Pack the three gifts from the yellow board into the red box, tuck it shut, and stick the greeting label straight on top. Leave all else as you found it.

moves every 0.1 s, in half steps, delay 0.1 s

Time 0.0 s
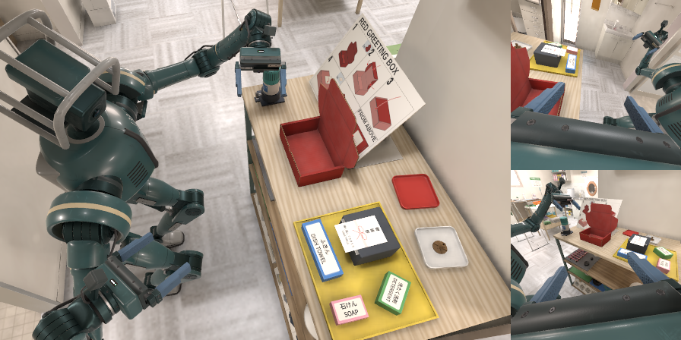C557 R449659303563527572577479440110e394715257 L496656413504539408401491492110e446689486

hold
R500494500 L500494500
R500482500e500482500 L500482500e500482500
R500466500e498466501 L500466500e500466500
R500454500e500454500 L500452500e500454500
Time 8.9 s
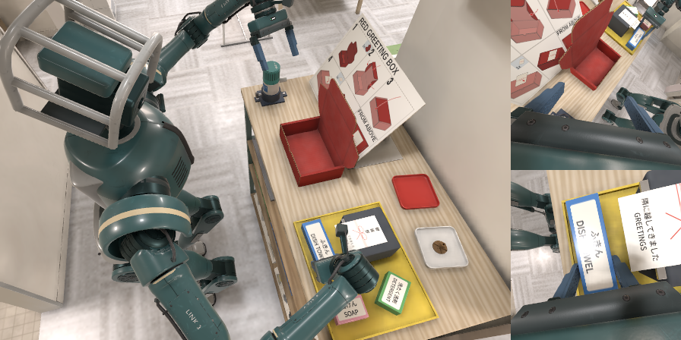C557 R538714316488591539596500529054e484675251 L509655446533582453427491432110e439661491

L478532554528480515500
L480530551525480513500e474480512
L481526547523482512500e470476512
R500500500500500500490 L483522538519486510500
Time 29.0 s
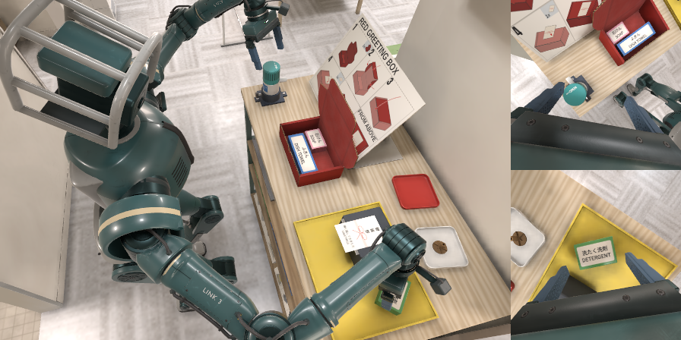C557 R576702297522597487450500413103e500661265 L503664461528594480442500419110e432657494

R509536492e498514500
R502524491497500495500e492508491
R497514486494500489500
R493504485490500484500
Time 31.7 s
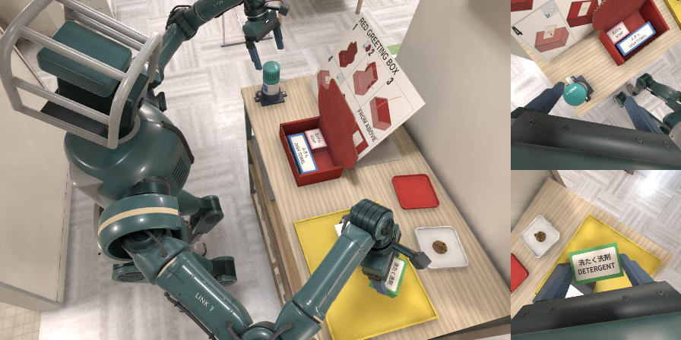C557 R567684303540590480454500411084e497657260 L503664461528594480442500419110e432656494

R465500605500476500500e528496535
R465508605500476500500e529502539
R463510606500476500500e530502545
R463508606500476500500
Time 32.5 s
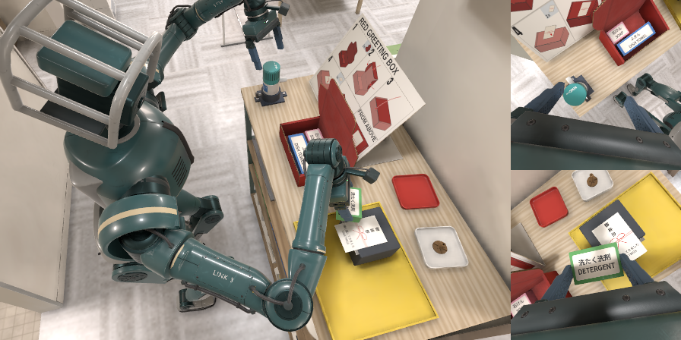C557 R550685351544590495490500400084e510656284 L503664461528594480442500418110e432656494

R474510610500476500500
R476510611500476500500
R478512609502474500500
R479512605502476498500
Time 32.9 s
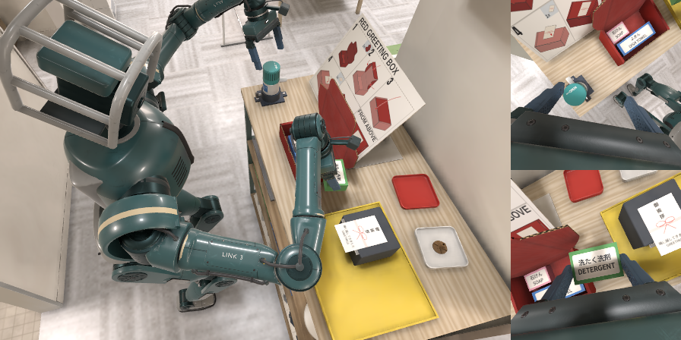C557 R545688372543590502506500400084e514657297 L503664461528594480442500418110e432656494

R483510595502478498500
R487508574500482500500
R490504549500488500500
R495500524
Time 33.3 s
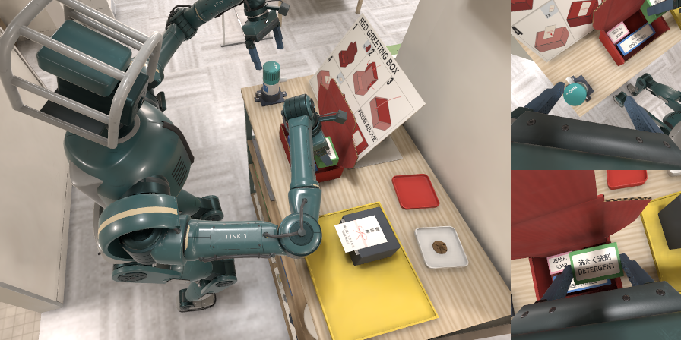C557 R541690392543590509522500403084e515657312 L503664461528594480442500418110e432656494

hold
R500500500
hold
R502502502
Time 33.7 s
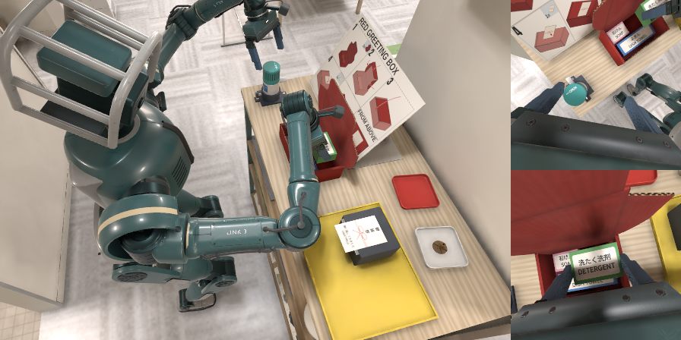C557 R540690395543590511524500403084e515657315 L503664461528594480442500419110e431656494

R511510506496500499500
R520524510492500500500
R523536514491500498500
R520546510493500497500
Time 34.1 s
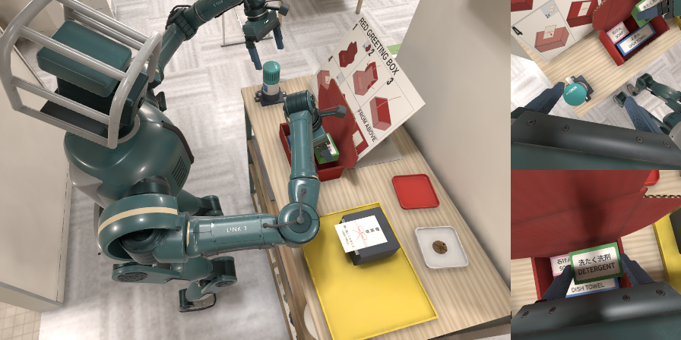C557 R543694396543590507524496403084e514658317 L503664461528594480442500418110e431656494

R513548505496500499500
R507546503
R502538502
R500530500
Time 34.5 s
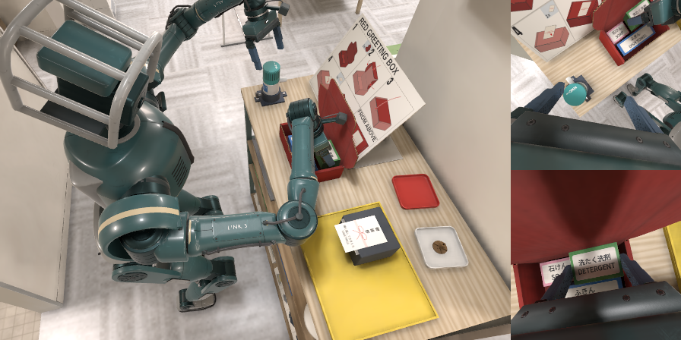C557 R546705398544590505524493403084e514663320 L503664461528594480442500418110e431656494

R498518502502500500500
R497510507506500501500
R496504511509500502500
R498504511511500504500
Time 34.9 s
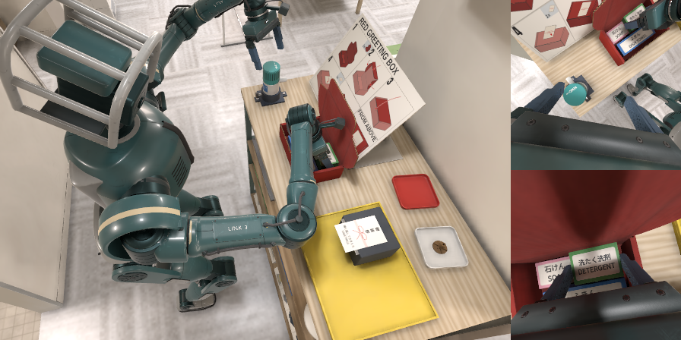C557 R546708399543590507524496403084e514665320 L503664461528594480442500419110e431656494

R499506506513500503500
R500508498515500503500
R499510496513500501500
R500510498509500502500
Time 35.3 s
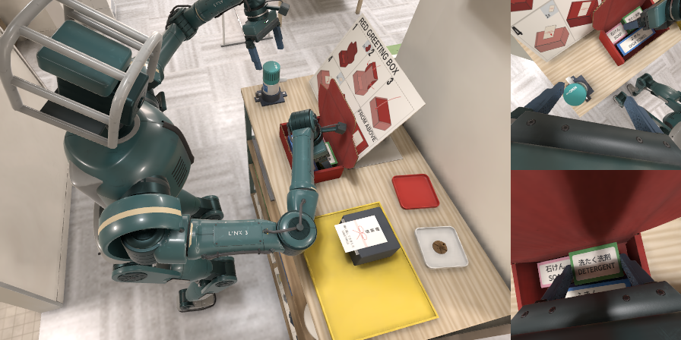C557 R545710400541590516524506403084e514667316 L503664461528594480442500419110e431656494

R500506500
R500502500502500502510
R500502500502500500505
hold
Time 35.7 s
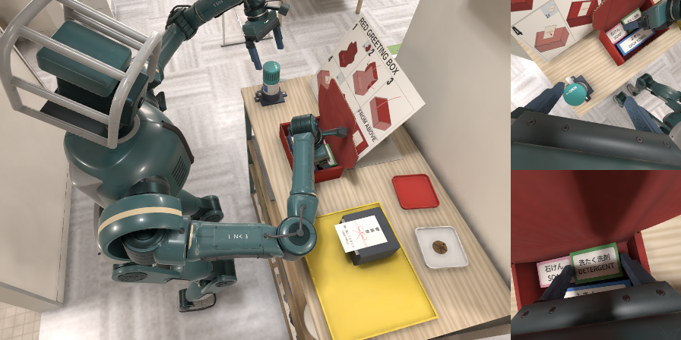C557 R545711400540589519525510404094e513669314 L503664461528594480442500419110e431656494

hold
hold
hold
R498482498 L509490492502506502497
R494460499e502490500 L519478482505512503489e531474490
